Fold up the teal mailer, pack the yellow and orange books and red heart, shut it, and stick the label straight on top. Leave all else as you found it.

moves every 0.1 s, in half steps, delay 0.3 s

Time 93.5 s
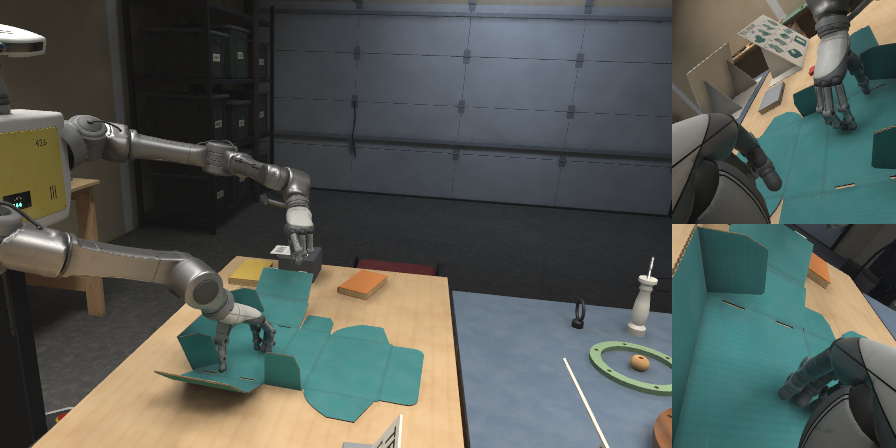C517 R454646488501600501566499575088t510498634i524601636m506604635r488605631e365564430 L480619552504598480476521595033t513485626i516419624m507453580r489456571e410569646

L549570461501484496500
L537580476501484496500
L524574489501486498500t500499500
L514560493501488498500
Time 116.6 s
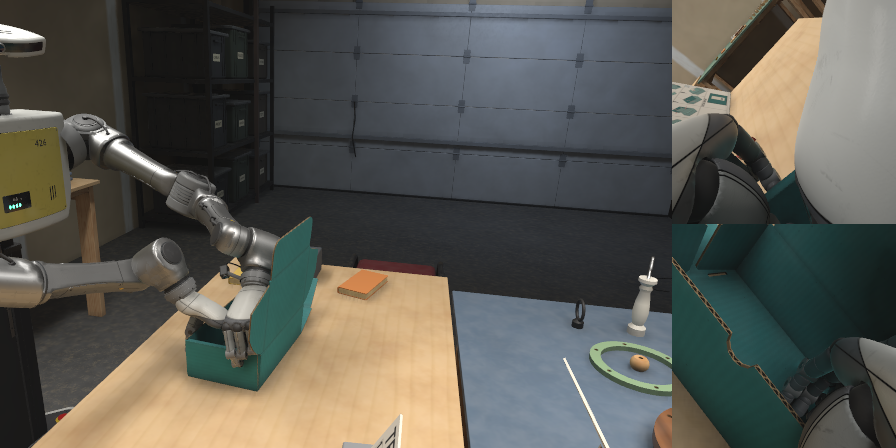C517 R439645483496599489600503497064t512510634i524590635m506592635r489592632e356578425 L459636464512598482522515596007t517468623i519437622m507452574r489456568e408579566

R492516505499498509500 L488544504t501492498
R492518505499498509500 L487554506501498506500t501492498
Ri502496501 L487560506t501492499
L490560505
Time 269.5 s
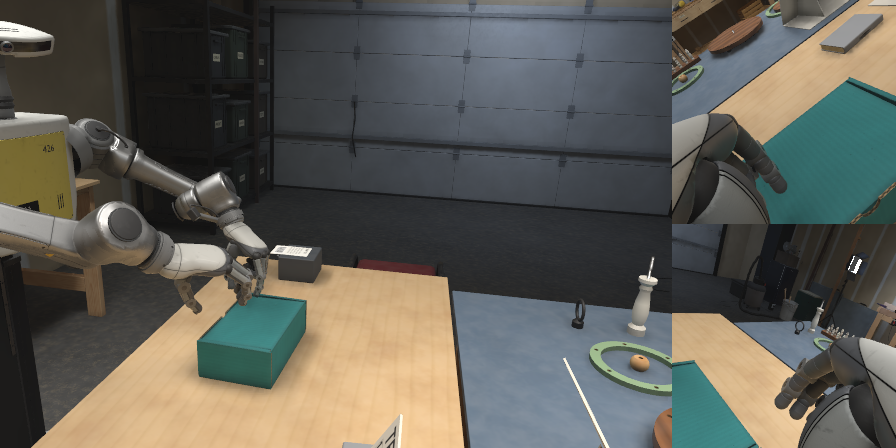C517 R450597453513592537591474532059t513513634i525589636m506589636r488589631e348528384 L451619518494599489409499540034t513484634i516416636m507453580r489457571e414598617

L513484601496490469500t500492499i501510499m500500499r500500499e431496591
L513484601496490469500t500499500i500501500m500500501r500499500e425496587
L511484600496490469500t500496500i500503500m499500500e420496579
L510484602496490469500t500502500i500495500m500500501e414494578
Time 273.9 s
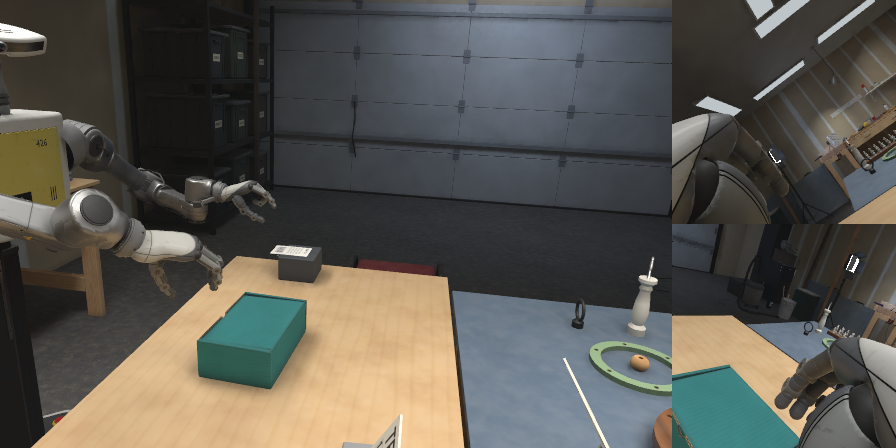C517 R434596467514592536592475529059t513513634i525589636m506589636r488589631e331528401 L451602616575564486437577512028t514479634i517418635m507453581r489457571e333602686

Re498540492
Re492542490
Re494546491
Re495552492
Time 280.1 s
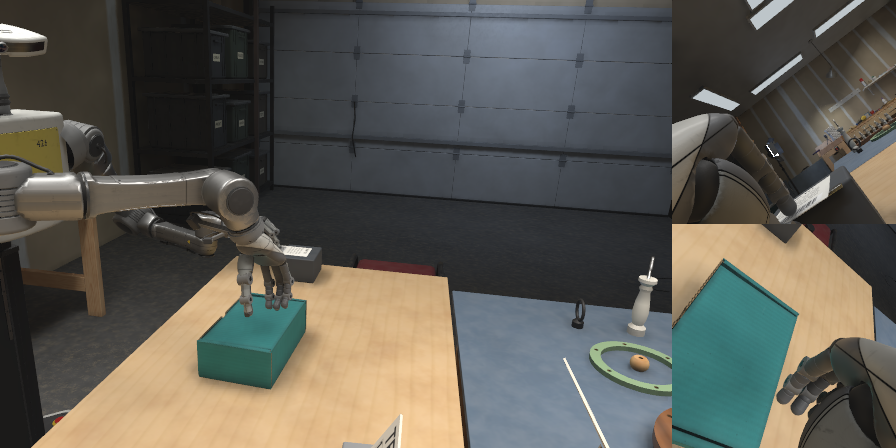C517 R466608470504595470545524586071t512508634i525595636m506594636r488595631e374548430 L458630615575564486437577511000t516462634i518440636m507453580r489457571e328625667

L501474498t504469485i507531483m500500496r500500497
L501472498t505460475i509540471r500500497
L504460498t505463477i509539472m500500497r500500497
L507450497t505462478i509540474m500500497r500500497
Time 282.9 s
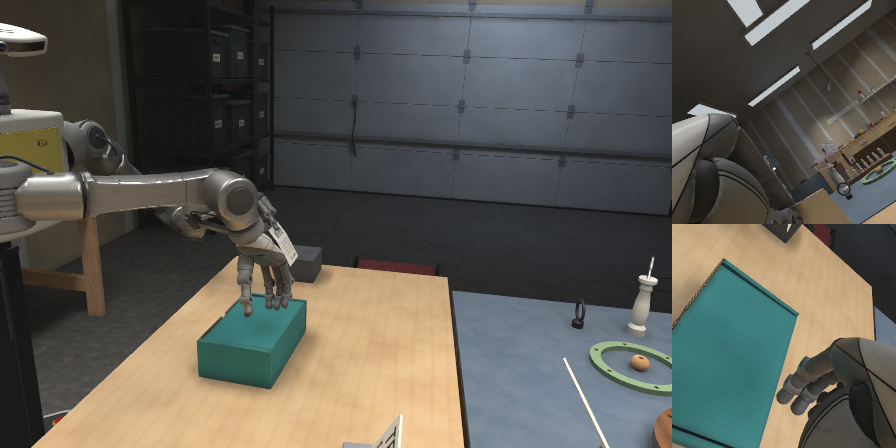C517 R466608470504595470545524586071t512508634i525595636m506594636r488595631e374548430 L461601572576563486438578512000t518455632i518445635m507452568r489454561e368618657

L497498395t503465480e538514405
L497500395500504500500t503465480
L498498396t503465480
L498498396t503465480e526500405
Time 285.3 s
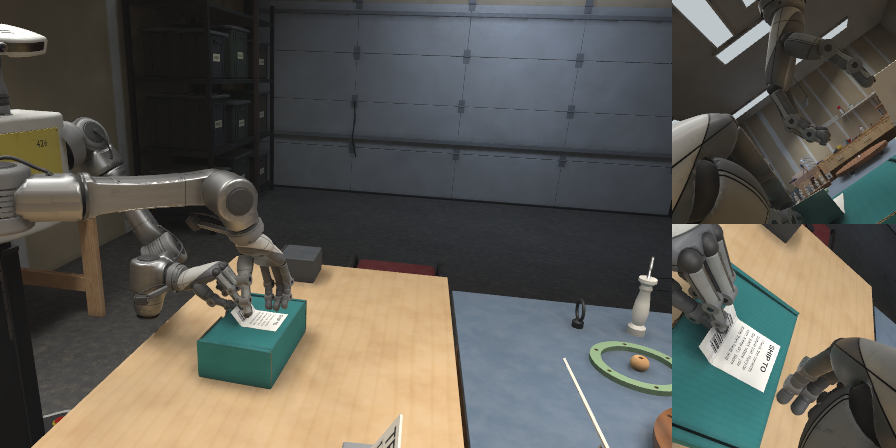C517 R466608470504595471545524586071t512508634i525595636m506594636r488595631e374548430 L451623499577561482440579514000t518455632i519446635m507452568r489454561e378631596

Lt502465480
Lt502465480
L501498503t502465480
Lt502465481
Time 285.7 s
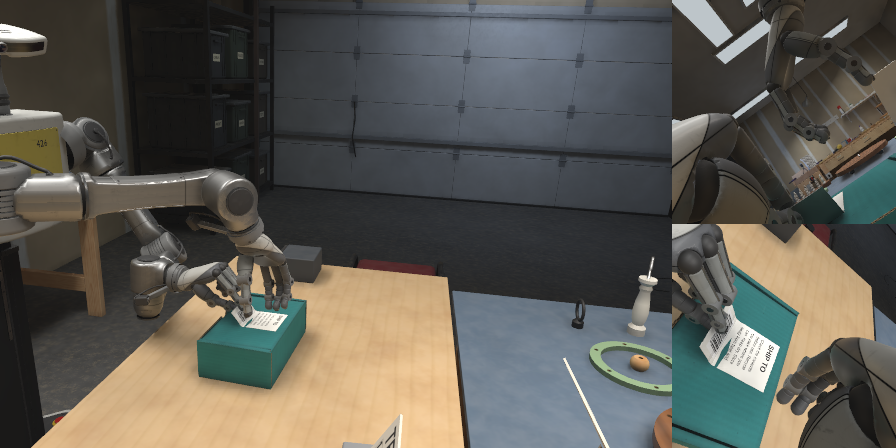C517 R466608470504595471545524586071t512508634i525595636m506594636r488595631e374548430 L451623499577561482440579514000t518455632i518446635m507452568r489454561e378631596

Lt502465481
Lt502465481
Lt502465480
R495502511 Lt502465480
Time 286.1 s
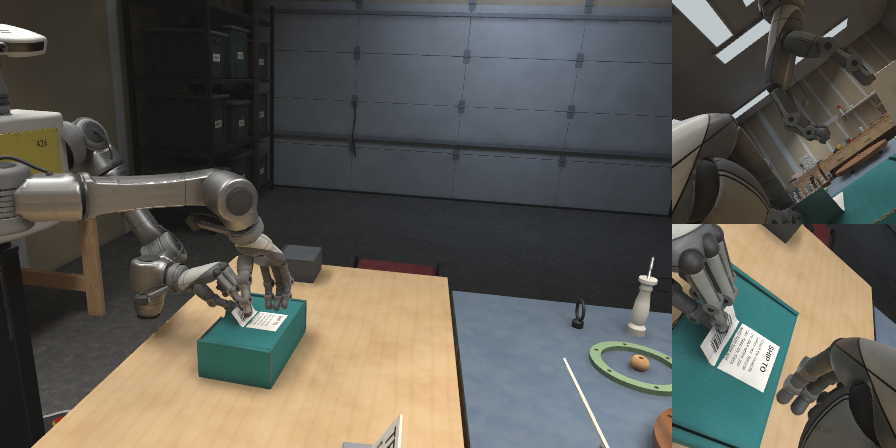C517 R466608470504595471545524586071t512508634i525595636m506594636r488595631e374548430 L451623499577561482440579514000t518455632i519446635m507452568r489454561e378631596

R489512524 Lt502465480
R482522538 Lt502465481
R479532551 Lt502465481
R476536559 Lt502465480
R473540564 Lt502465480
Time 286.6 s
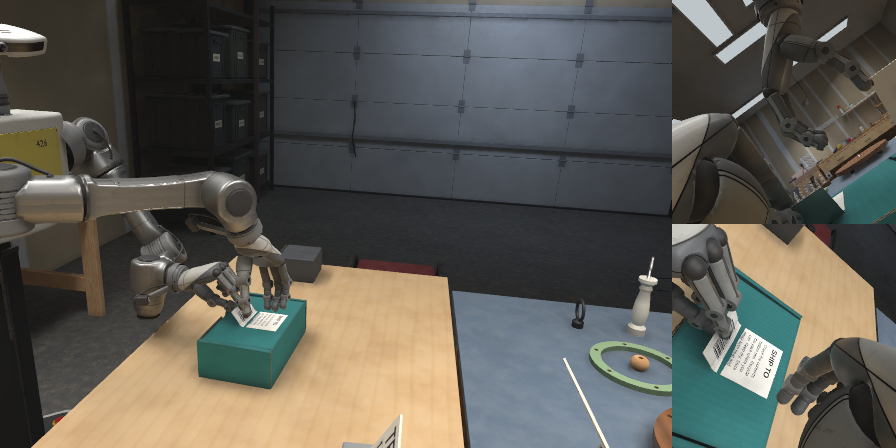C517 R465610473504595471545524586071t512508634i525595636m506594636r488595631e374549430 L451623499577561482440579514000t518455632i519446635m507452568r489454561e378631596

R476538551 Lt502465480
R487530527 Lt502465480
R496524507 Lt502465480
R498522499 Lt501465480
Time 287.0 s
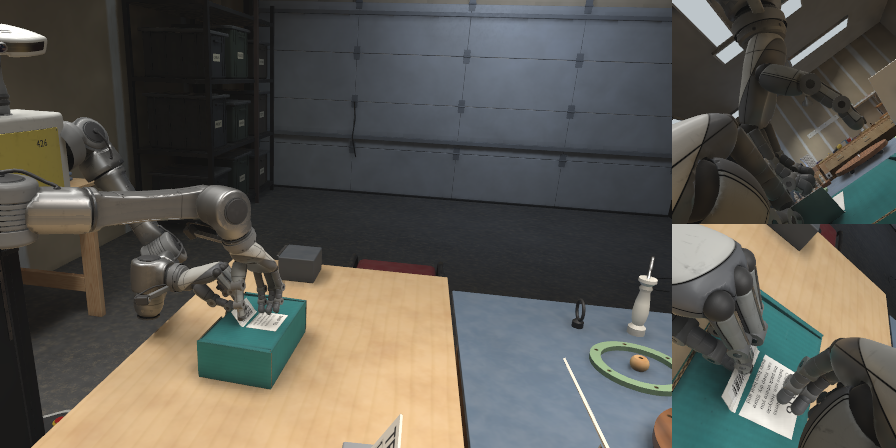C517 R460618485504595470545525586071t512508634i525595636m506594636r488595631e375553431 L451623499577561482440579514000t518455632i519446635m507452568r489454561e378631596

R497518501e504506505 Lt501465480i509543469
R497512501 Lt501465480
Lt501465480
Lt501465480
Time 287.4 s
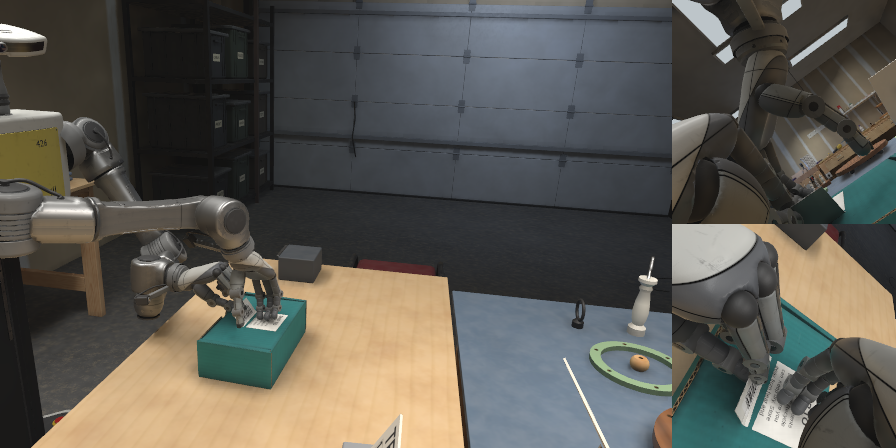C517 R459623487505596471546524586070t512508634i525594635m506594636r488595631e375556432 L451623499577561482440579514000t518455632i519446635m507452568r489454561e378631596

Ri501503500 Lt501465480
Ri501504500 L501496503t500481492i504524488
L502494501t500500499i500501500
L503494502t500501500i500499500
Ri501505500 L504492501i500499500
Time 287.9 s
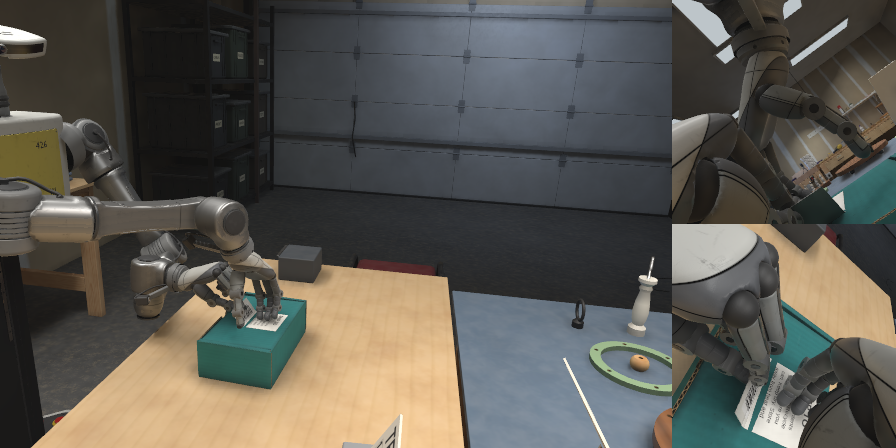C517 R459623487505596472546523586070t512508634i524592635m506594636r488595631e375556432 L451623499577561482440579514000t518455632i519446635m507452568r489454561e378631596

L504492501i500499500
L503492502t500500499i500499500
Ri502506500 L503492502t499504499i499495499m500500501
L503492502t498509500i498489499m500501506r500502505
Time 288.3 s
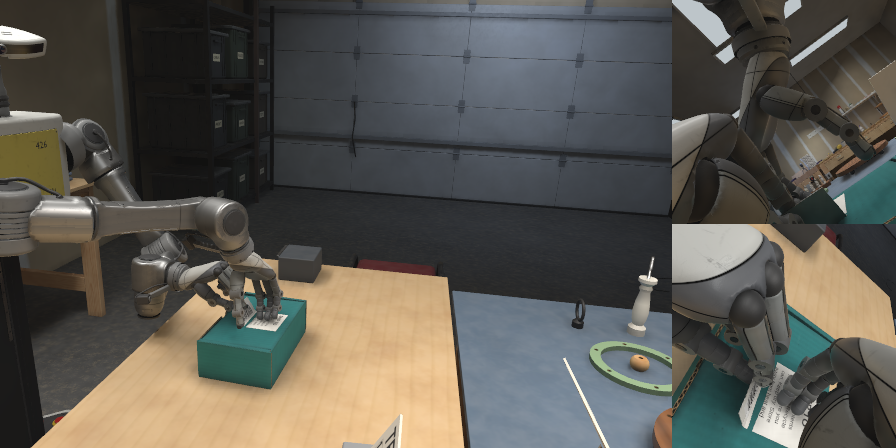C517 R459623487505596472546523586070t512507634i524593635m506594636r488595631e375556432 L452622499577561482440579514000t517458633i518444635m507452568r489454561e379631595

L503492502t498514501i498486500m500500505r500501506
Ri501506500 L503494502t497517501i498486501m500503506r500501506
L505494503t497519501i499489501m500502505r500501506
Ri501506500 L508496503t497517500
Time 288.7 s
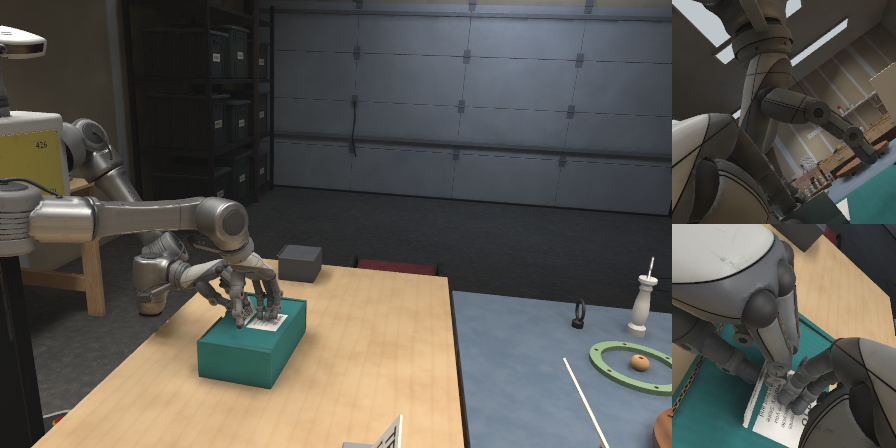C517 R460623487505596472546522586070t512507634i525593635m506594636r488595631e375556432 L453621499577561482440579514000t517463633i518440634m507452570r489454561e379631595

Lt498513500r500501503
Lm500499502
Lt499505501r500500501
Ri502506500 Lt500501501m500499502
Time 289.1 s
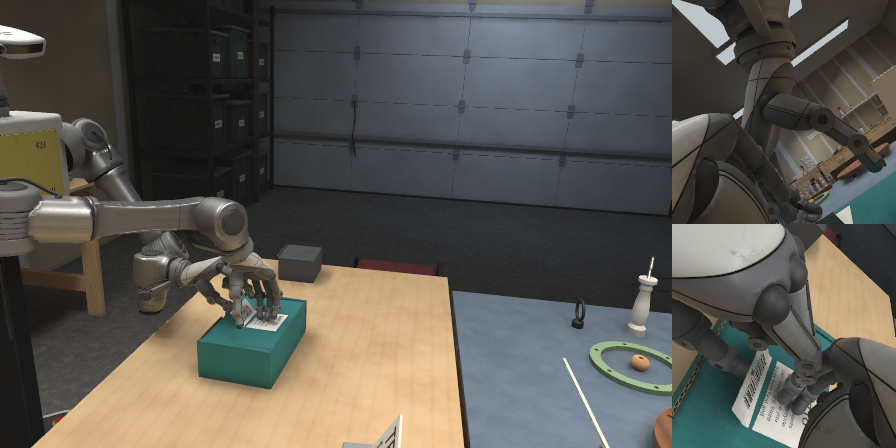C517 R459623486505596472546523586071t512507634i525594635m506594636r488595631e375556432 L453619498577561482440579514023t514479633i516425636m507454577r489456570e380630594

L501502506t500499502
L496502507t500497501
Ri502507500 L490502508t500496501
L487500508t501496501
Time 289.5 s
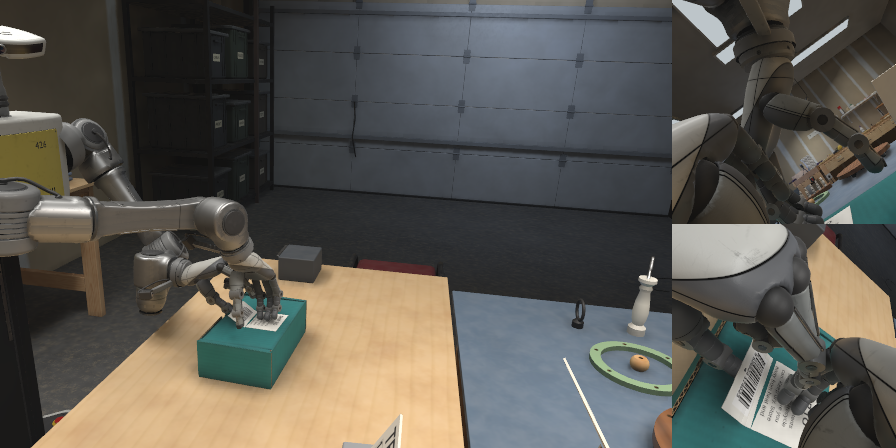C517 R459623486505596472546523586071t512507634i525594635m506594636r488595631e375556432 L454619498577561482440579514031t513485633i516423636m507454579r489456571e380630594

L480498509t501496500
L473494509t501496500
L467490510t501496499
Ri498508500 L464484508
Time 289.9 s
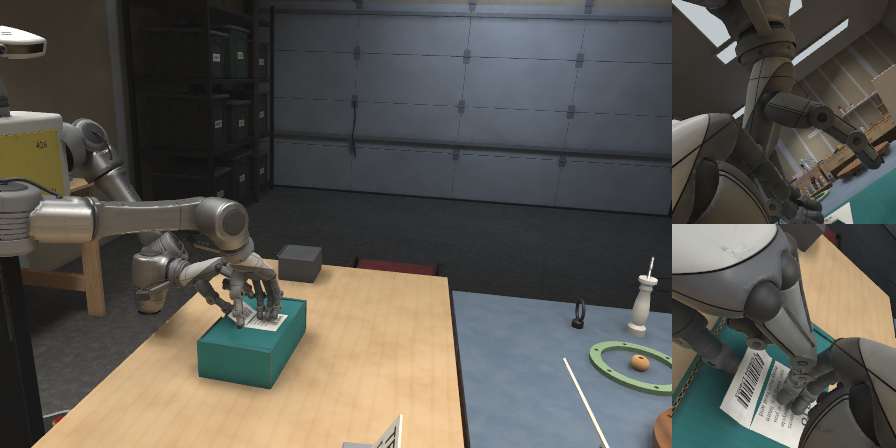C517 R460623487505596472546522586070t512507634i525594635m506594636r488595631e375556432 L452620499577561482440579514026t513481635i516423636m507453579r489456571e379631595

L464480508e496504502
Ri497508500 L465474506t501496499
Ri496507500 L473476504t501495498
Ri496506500
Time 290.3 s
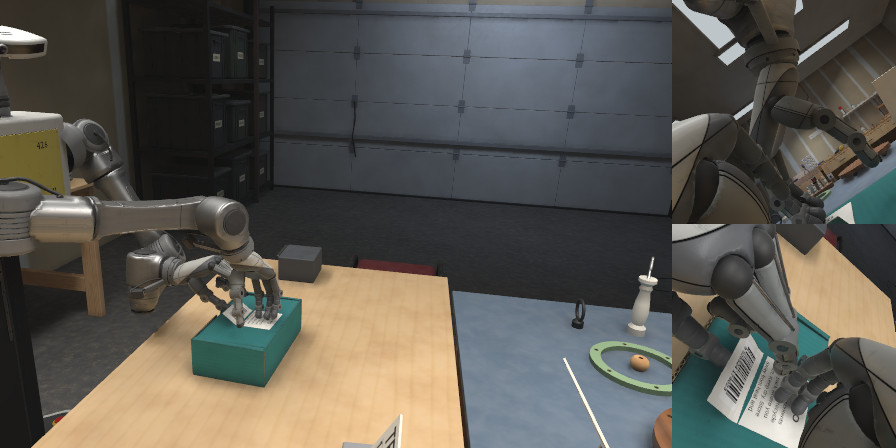C517 R459623487505596473545522587071t512507634i528594635m506594636r488595631e375556431 L448620501577561482441579514024t514479635i516423636m507453579r489456571e376633596

R501516496494504501500i496506500 Lt501492498
Ri496506499 Lt501492498
hold
R499516494 Lt501492498
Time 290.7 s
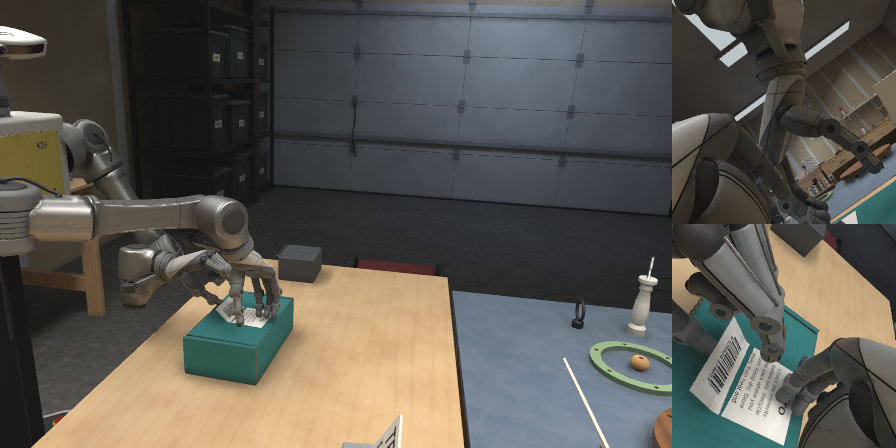C517 R459622487505596473545522587071t512507634i526595636m506594636r488595631e375556431 L444617502577561482441579514026t513480635i516423636m507453579r489456571e376633597

L496496499
Ri499505500 L499500497
Ri500504500 L499502497
L499500497
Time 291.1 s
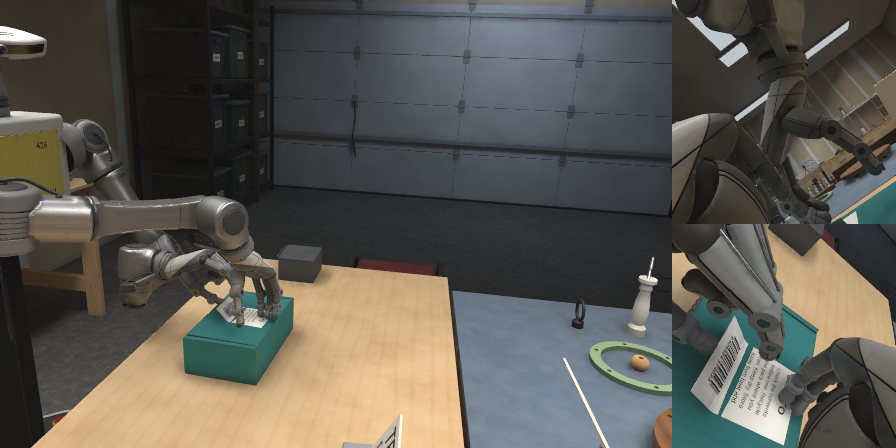C517 R459623487505596474545521587071t512507634i523596635m506594636r488595631e375556431 L444617502577561482441579514023t514478634i516423636m507453579r489456571e376633597

Ri500503500
hold
Ri501502501
Lt500498500
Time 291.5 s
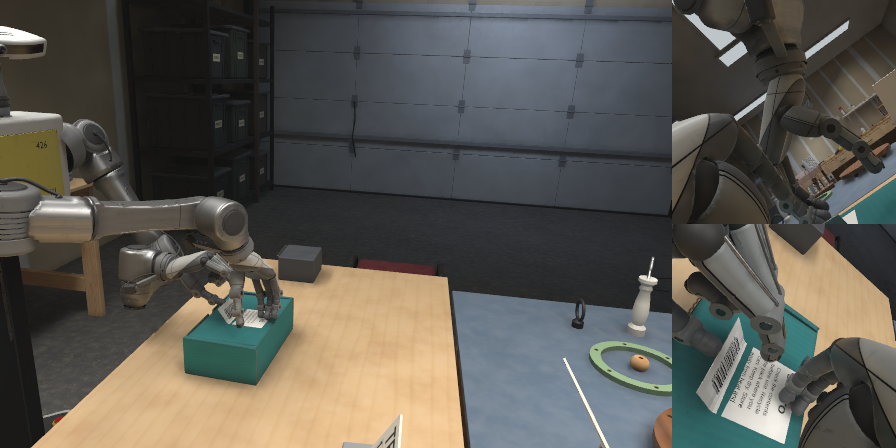C517 R459623487505596473546522586072t512507634i524597635m506594636r488595631e375556431 L444618502577561482441579514020t514475633i516423636m507453579r489456571e376633597

Ri501501501 Lt500499500
L498498499
Lt500500501
Ri501501500
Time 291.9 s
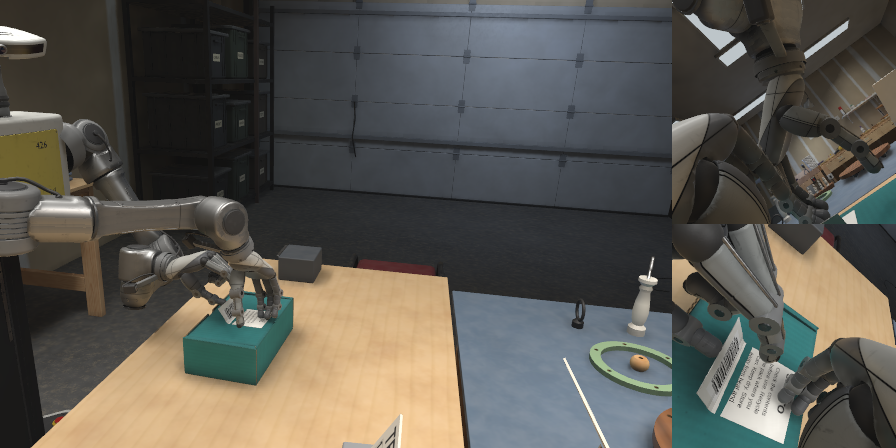C517 R459623487505596473546522586072t512507634i524596636m506594636r488595631e375556431 L444617501577561482440579514019t515474633i516423636m507453579r489456571e376633597

L497500501t500501501
Ri501500500 L493500500
Ri501500500 L489498502t500502500
L489496502
Ri500499500 L488498504
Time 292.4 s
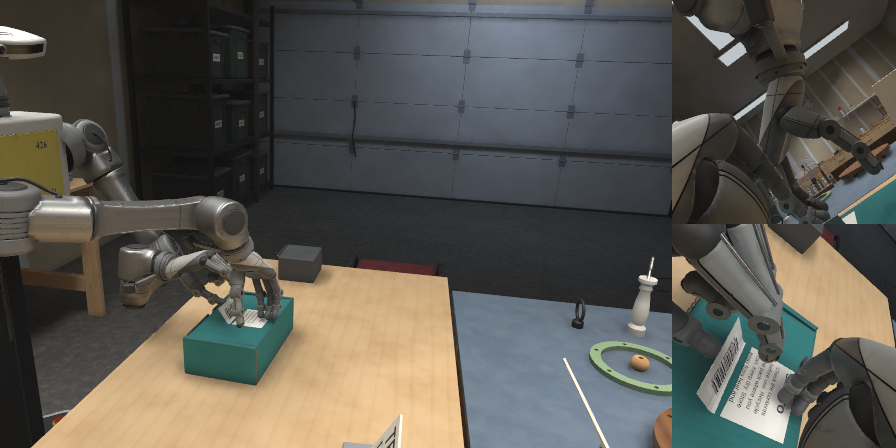C517 R460623487505596473546522586072t512507634i525596636m506594636r488595631e375556431 L444617501577561482440579514020t515474634i516423636m507453579r489456571e376633597

L488498504t500499500
L488498504t500499500
Ri500498500 L489498502
L489498502
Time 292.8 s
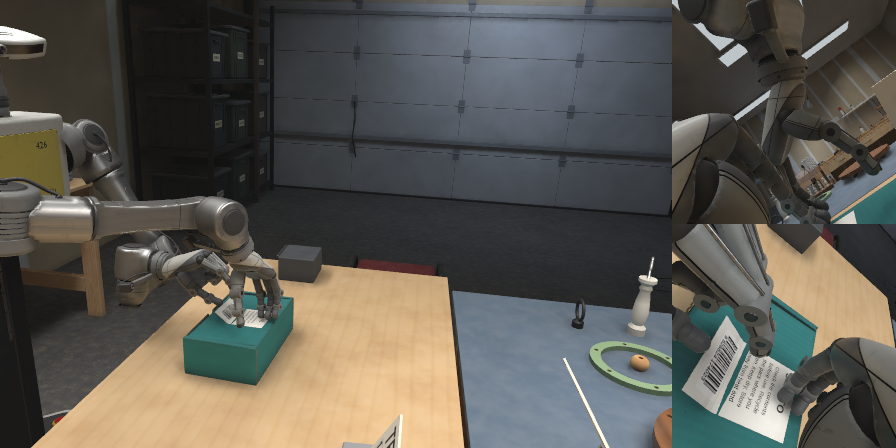C517 R460623487505596473546522586072t512507634i525596635m506594636r488595631e375556431 L442617502577561482440579514021t514476634i516423636m507453579r489456571e375634597

L489496502
L491498503
Ri501497501
hold
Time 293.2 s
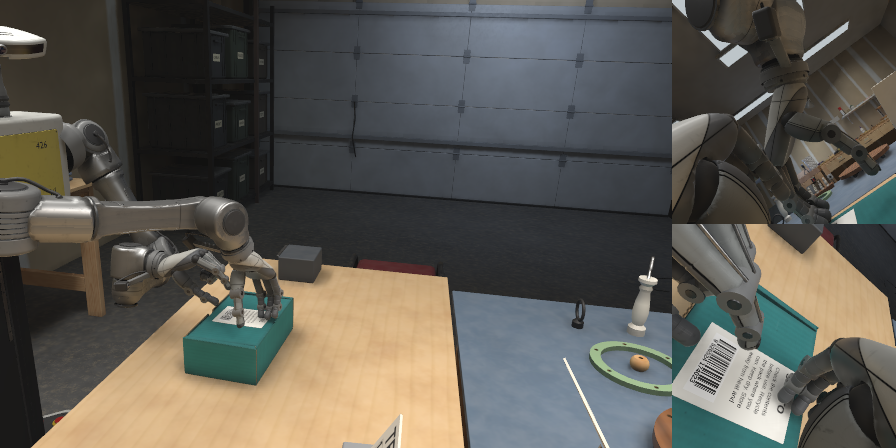C517 R460623487505596473546522586072t512507634i525596635m506594636r488595631e375556432 L439617502577561482440579514020t514475634i516423636m507453579r489456571e373635597

L500498500
hold
Ri501497501 L505498510500500507500
L517498533504500519500e509494515
Ri500496501 L523498549506500528500e513492520
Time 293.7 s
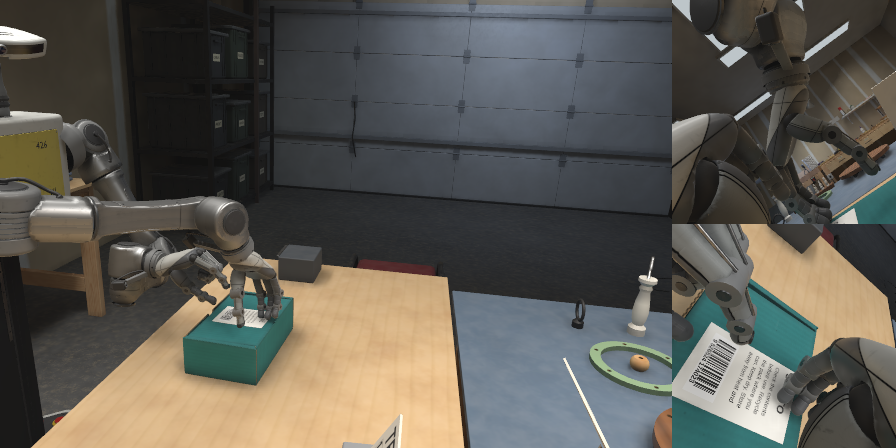C517 R460623487505596473546522586071t512507634i525596635m506594636r488595631e375556432 L438616503577561482440579514020t514475634i516423636m507453579r489456571e373635597

L526498552506498530500e514492519
Ri500496500 L526498552508498532500e516490515
L527496551509500530500
Ri501496500 L520504539506500523500
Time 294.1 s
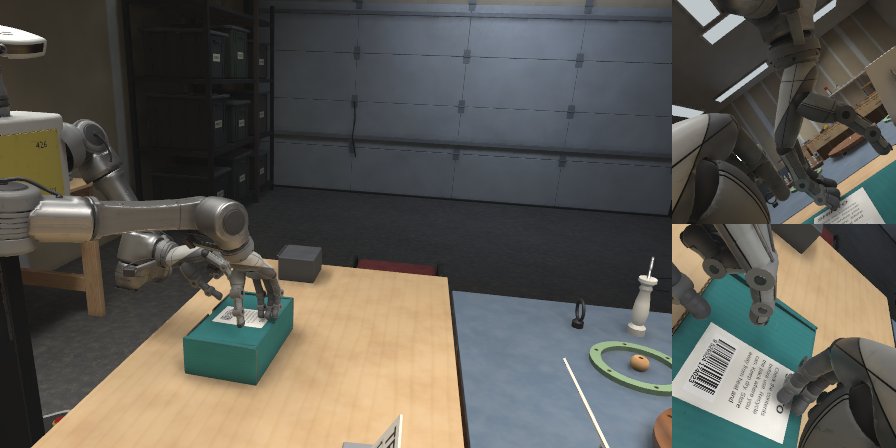C517 R460623487505596473546522586071t512507634i525595636m506594636r488595631e375556432 L442617510567573484429569516020t514475634i516423636m507453579r489456571e374634600

L509518520
R489512495 L501530506
R477512499 L498534499
R467512503 L498526499
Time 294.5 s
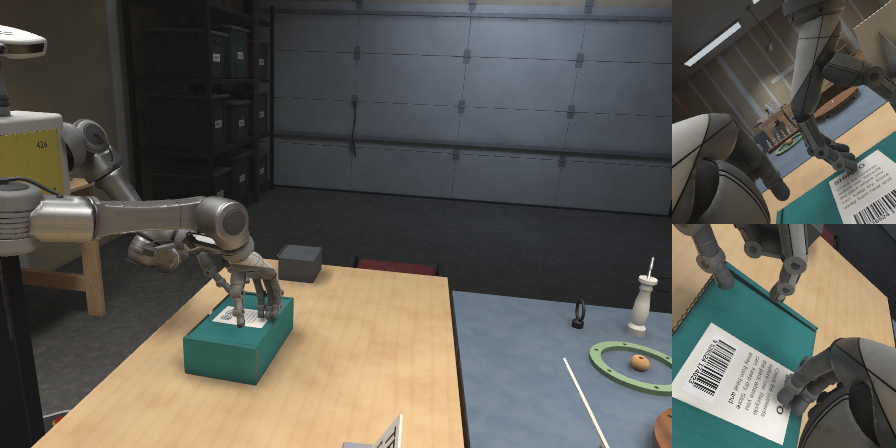C517 R460623487505596473546522586071t512507634i525595635m506594636r488595631e375556432 L446618519552585488418553519020t514475634i516423636m507453579r489456571e377632603

R463512505 L497512501
R465510506496498502500 Lt499503501
R467510507i502501501 Lt499505501
R467510507i502503501 Lt499506501
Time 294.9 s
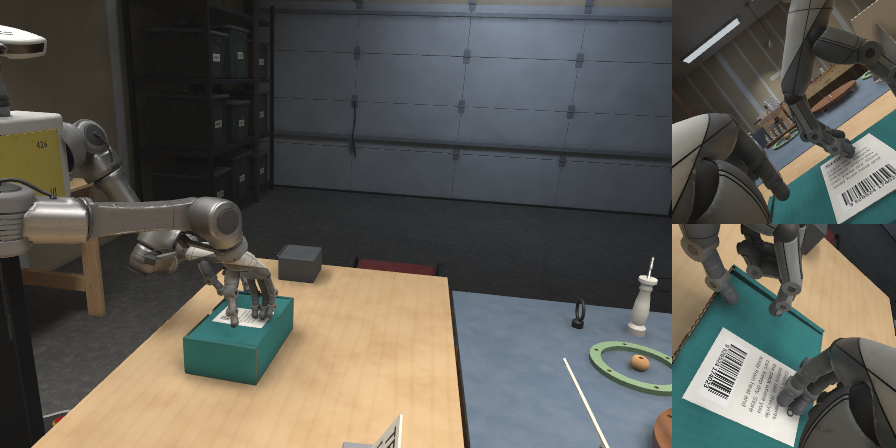C517 R456623488505596473547522586069t512507634i524591635m506594636r488595631e373556430 L446624519552585488418553519017t515472634i516423636m507453579r489456571e374634605

R467510507i502504500 Lt499507501
R466510509i503506500 Lt499508501
R466510509i503506500 Lt498509501
R466510509i503507500
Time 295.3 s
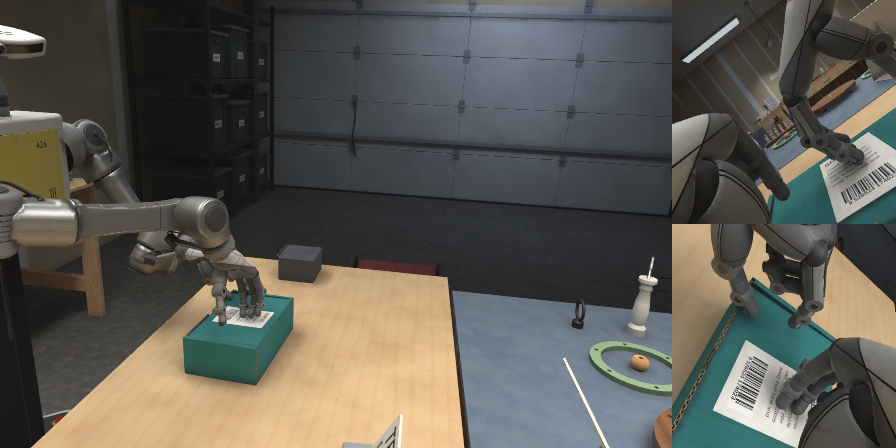C517 R449623489506596472546522586068t512507634i524590636m506594636r488595631e371556426 L445624519552585488418553519017t515471634i516423636m507453579r489456571e374634605

R466510509 Lt498510501
R464510508i503506500
R464510508i503506500 Lt498511502
R481510504
